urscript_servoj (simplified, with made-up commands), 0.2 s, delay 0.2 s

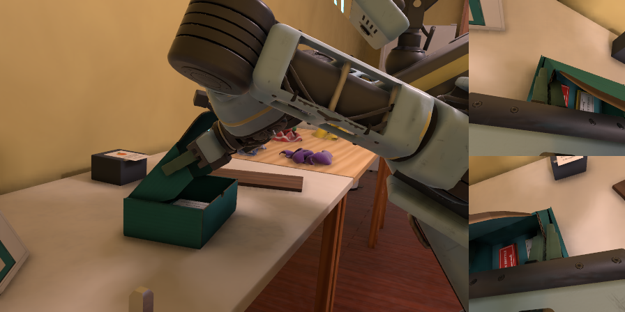R joints 144 31 -109 130 42 -85 114, 545 -109 927, 83 -2 -56, -9 -99 -9, 2. L joints 149 29 -114 128 -134 83 -63, 549 113 931, 82 6 -57, 12 -99 8, 2. Torso joints 304. Base. Camera 197 850 1135, 28 -94 -21, -95 -30 6
right: servoj([2.5076, 0.5442, -1.9095, 2.2644, 0.7333, -1.4854, 1.9874])
right: rq_move(250)
left: servoj([2.6038, 0.5077, -1.9901, 2.2418, -2.3421, 1.4443, -1.0993])
left: rq_move(250)
set_torso([0.304])
set_base([0.000, 0.000, 0.0000])

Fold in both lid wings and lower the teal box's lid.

right: servoj([2.4941, 0.5206, -1.9362, 2.2792, 0.6770, -1.5345, 2.0349])
right: rq_move(254)
left: servoj([2.5840, 0.5026, -2.0160, 2.2766, -2.4166, 1.4770, -1.0422])
left: rq_move(255)
set_base([0.000, 0.000, -0.0003])
